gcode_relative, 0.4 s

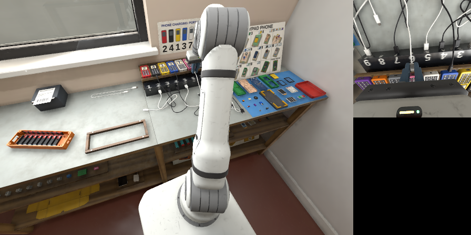R 626 -261 113, 19 -2 -98, 11 99 0, 11. Base. Camera -6 120 572, 59 -25 -77, -39 -92 0

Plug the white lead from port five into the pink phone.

G91 G1 X1.2 Y0.0 Z-0.7 A0.0 B0.1 C0.0 S0.0
